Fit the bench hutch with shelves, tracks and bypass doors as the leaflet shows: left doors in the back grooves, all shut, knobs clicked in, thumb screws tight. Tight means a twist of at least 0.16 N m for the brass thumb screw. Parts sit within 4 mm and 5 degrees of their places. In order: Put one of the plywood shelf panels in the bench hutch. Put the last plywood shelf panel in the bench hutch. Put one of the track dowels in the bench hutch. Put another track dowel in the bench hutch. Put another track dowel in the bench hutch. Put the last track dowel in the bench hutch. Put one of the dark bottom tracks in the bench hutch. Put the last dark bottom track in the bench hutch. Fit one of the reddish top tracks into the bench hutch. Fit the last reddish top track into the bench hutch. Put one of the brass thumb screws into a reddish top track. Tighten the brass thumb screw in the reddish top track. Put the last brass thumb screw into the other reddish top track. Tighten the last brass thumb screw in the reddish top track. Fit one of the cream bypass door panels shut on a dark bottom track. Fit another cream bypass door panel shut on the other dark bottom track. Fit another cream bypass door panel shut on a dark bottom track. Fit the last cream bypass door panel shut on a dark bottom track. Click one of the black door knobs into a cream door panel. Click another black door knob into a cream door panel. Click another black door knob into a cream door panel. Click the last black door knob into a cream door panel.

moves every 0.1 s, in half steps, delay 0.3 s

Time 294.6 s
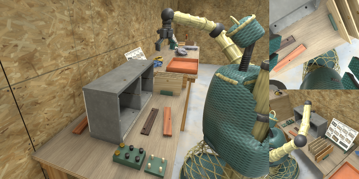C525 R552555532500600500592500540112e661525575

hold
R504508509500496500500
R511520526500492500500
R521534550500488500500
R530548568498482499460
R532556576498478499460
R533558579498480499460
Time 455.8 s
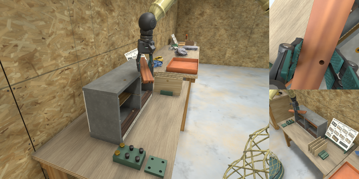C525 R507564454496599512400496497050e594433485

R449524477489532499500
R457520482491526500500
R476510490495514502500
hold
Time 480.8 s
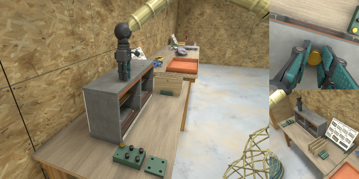C525 R482574449499600500451500413026e580454484

R497498501
R483498511
R469498520503498499500
R471498512
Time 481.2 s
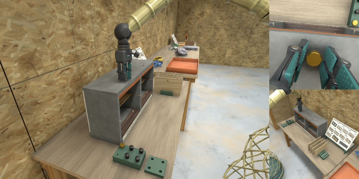C525 R482574449499600500445500416033e580454483

R486500493500500500500
R512498477e502486488
R535498469
R545498463
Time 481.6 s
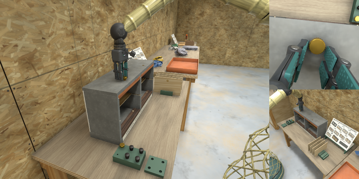C525 R477574451500600501446501416033e578458482

R545498467
R536498487
R521498511
R496498529
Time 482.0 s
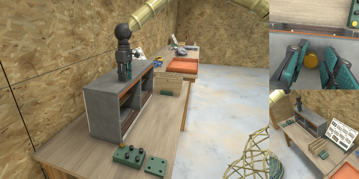C525 R485574446500600501446501416033e580452481

R471500534
R456500536
R456500531
R466498514
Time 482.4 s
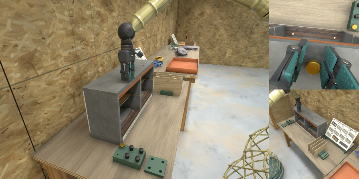C525 R485574449500600500446500416034e581452484

R481498490
R507498470
R530500464e507472483
R544498464
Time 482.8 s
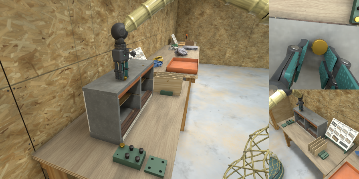C525 R478574452500600500446500416033e578457483

R545498467
R534498486
R521498511
R494498528
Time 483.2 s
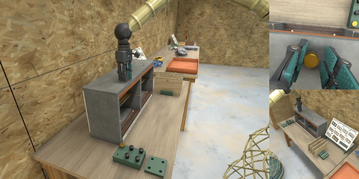C525 R485574446499600501446501416033e580451481

R470500536
R458500537
R458502532
R467500512
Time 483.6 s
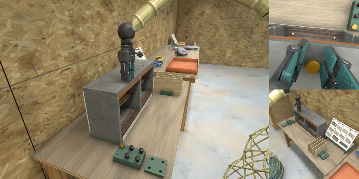C525 R484574449500600500446500416034e581452484

R481500490
R506500472
R530500464
R544498464e514464487
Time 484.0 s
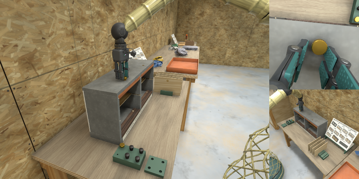C525 R478574452500600500446500416033e578457483

R544496464e513468489
R527496474
hold
hold
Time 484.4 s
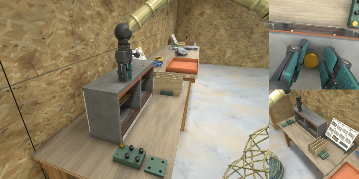C525 R485574446500600501446501416034e580451481

hold
R507496508
R510496519
R494498528
